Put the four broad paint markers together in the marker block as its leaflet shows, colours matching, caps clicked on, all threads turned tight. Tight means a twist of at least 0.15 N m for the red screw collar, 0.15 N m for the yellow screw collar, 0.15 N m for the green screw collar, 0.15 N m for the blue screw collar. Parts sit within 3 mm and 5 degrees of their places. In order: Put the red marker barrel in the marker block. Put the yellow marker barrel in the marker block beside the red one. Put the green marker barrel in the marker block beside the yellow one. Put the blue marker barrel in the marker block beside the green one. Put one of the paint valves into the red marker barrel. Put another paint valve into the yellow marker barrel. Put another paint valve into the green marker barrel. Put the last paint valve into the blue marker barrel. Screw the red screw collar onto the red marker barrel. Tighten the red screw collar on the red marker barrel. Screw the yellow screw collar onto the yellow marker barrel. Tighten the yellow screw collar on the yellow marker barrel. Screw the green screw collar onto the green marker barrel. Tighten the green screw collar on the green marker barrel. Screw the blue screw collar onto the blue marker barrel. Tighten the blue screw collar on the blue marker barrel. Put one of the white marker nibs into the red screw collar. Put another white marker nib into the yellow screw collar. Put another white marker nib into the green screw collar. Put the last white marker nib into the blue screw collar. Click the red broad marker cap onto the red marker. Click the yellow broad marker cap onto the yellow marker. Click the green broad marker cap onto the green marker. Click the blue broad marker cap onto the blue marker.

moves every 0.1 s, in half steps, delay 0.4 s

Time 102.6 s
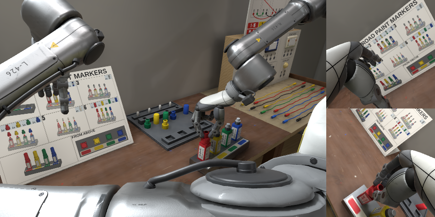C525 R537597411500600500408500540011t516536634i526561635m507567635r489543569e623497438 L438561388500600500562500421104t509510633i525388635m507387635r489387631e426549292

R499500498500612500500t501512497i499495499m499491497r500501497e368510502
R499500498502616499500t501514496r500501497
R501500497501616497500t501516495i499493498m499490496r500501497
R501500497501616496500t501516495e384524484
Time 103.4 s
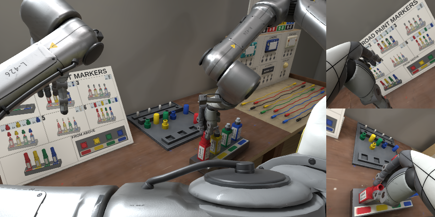C525 R537597411499600499499501600011t516537634i526560635m507567636r489545561e589501437 L438561388500600500562500421104t509510633i525388635m507387635r489387631e426549292

R502502499497616499500t500515495
R504502499497616499500t500515495
R502502499497616499500t500515495e516534516
R502502499498616501500t500515495m500492497
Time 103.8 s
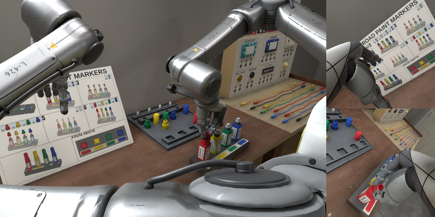C525 R537597411499600500573500568009t516538634i526560635m507564635r489547560e578508436 L438561388500600500562500421104t509510633i525388635m507387635r489387631e426548292

R502502499498616501500t500515495
R502502499499616503500t500515495
R503502501499616503500t500515495
R503502501499618503500t500515495e583516522
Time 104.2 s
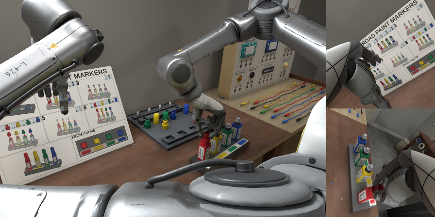C525 R537597410500600501598500482008t516538634i526560635m507564635r489547560e581514439 L438561388500600500562500421104t509510633i525388635m507387635r489387631e426549292

R503502501497618503500t500515495
R503502501497616503500t500515495
R503502501499616503500t500516495
R503502501499616503500t500516495e606492498
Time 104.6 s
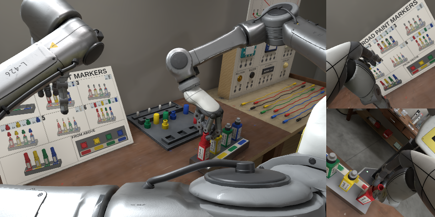C525 R537597410501600501562500421008t516538634i526560635m507564635r489547560e595519444 L438561388500600500562500421104t509510633i525388635m507387635r489387631e426549292

R502500499499616503500t500516495
R502500499499618504500t500516495
R502500499499618504500t500516495
R502500499499610504500t500512496i498495498m499494498
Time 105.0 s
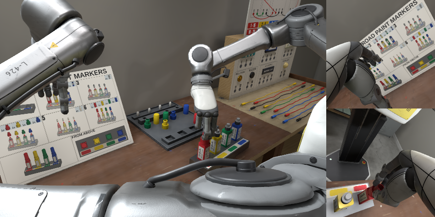C525 R537597411501600501484501401008t516537634i526560635m507564635r489547560e616518446 L439561388500600500562500421104t509510633i525388635m507387635r489387631e426549292

R500500500499568504500t500504499i499498499m500498499
Rt500499500i500501500m500501500
hold
R502500499500500500500t500499500i500501500m500501500
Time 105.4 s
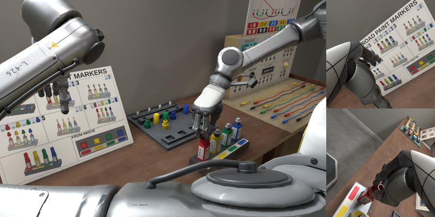C525 R537597410500600500413500450009t516537634i526560635m507564635r489547560e632509441 L439561388500600500562500421104t509510633i525388635m507387635r489387631e426549292

Ri500501500m500501500
R501498497t500498500i500503500m500504500
Rt499493499i500510500m500508500r500498503
Rt498490500i500514500m500511500r500497507
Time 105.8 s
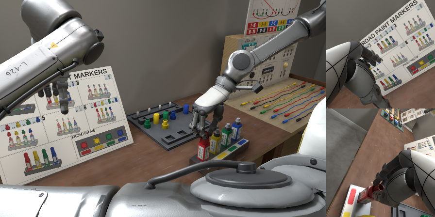C525 R537597411500600500411500454012t516535634i526562635m507565635r489547560e633507440 L438561388500600500562500421104t509510633i525388635m507387635r489387631e426549292

Rm500508500r500497507
Rt499496500i499506500m500503500r500498507
hold
R501498497500480500500r500500503
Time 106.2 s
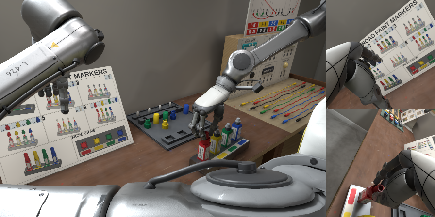C525 R537597411500600500411500454026t515530634i526570635m507573635r489545563e632507440 L438561388500600500562500421104t509510633i525388635m507387635r489387631e426549292

R501500497502438499500r500500502
R502502499502406499500e460560527
R500500500500392500500
R499498498498390501500
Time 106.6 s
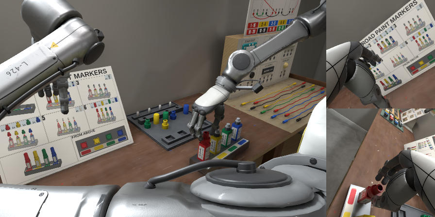C525 R537597411500600500414500450034t515526634i525576635m507576635r489543570e633508441 L439561388500600500562500421104t509510633i525388635m507387635r489387631e426549292

R499498496499390498500
R499498496501390497500e389512506
R499498496502388499500
R501500497502388499500
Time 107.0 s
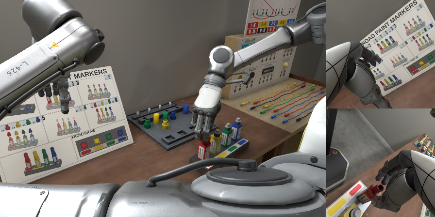C525 R537597411499600500478499402034t515526634i525576635m507576635r489543571e622518445 L438561388500600500562500421104t509510633i525388635m507387635r489387631e426549292

R502500499501390497500e396496485
R501498497503390497500
R501498497504390499500
R501498497504390499500
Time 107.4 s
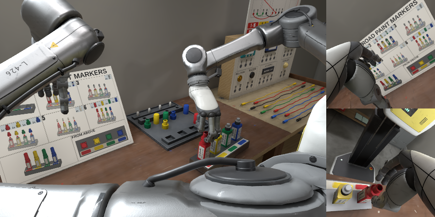C525 R537597411498600499546500411034t515526634i525576635m507576635r489543571e602520446 L438561388500600500562500421104t509510633i525388635m507387635r489387631e426548292

R502498499504390499500e435476474
R502498499504388499500
R502498499504390499500e460460475
R502498499504390501500e469444470
